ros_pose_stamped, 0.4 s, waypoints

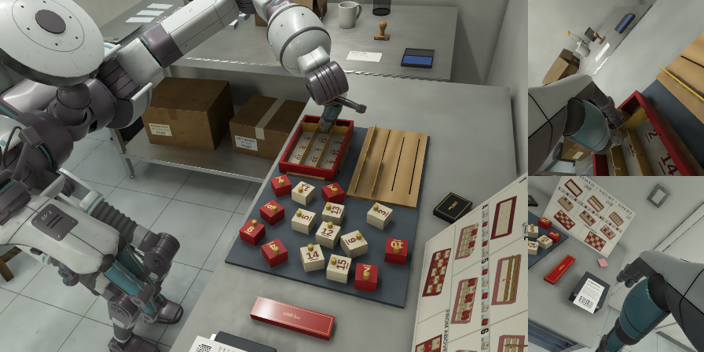R 590 -416 284, -1 0 -100, 100 0 -1, 119, tips 21 -14 152, 30 130 154, 6 130 155. L 686 370 56, -26 9 -96, -2 -100 -8, 0, tips 21 -49 153, 33 -67 154, 9 -67 155. Base. Camera 957 -644 765, -33 69 -65, 93 36 -9
right_pose: {position: {x: 0.5898, y: -0.4161, z: 0.2841}, orientation: {x: -0.707, y: -0.707, z: 0.003, w: 0.004}}
right_gripper: {position: 0.1190}
right_thumb: {thumb_x: 0.0213, thumb_y: -0.0136, thumb_z: 0.1519}
right_index: {index_x: 0.0299, index_y: 0.1296, index_z: 0.1536}
right_middle: {middle_x: 0.0058, middle_y: 0.1303, middle_z: 0.1545}
left_pose: {position: {x: 0.6865, y: 0.3701, z: 0.0565}, orientation: {x: -0.990, y: 0.003, z: 0.133, w: 0.043}}
left_gripper: {position: 0.0000}
left_thumb: {thumb_x: 0.0208, thumb_y: -0.0494, thumb_z: 0.1529}
left_index: {index_x: 0.0329, index_y: -0.0667, index_z: 0.1542}
left_middle: {middle_x: 0.0086, middle_y: -0.0670, middle_z: 0.1545}
base: {forward: 0.0000, left: 0.0000, turn_left: 0.000}

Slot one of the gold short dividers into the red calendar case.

right_pose: {position: {x: 0.5903, y: -0.4161, z: 0.2838}, orientation: {x: -0.707, y: -0.707, z: 0.000, w: 0.000}}
right_thumb: {thumb_x: 0.0212, thumb_y: -0.0135, thumb_z: 0.1519}
left_pose: {position: {x: 0.6882, y: 0.3695, z: 0.0545}, orientation: {x: -0.988, y: 0.004, z: 0.146, w: 0.042}}
left_gripper: {position: 0.0001}
left_thumb: {thumb_x: 0.0218, thumb_y: -0.0615, thumb_z: 0.1487}
left_index: {index_x: 0.0325, index_y: -0.0625, index_z: 0.1524}
left_middle: {middle_x: 0.0081, middle_y: -0.0626, middle_z: 0.1525}
base: {forward: 0.0005, left: 0.0011, turn_left: 0.000}
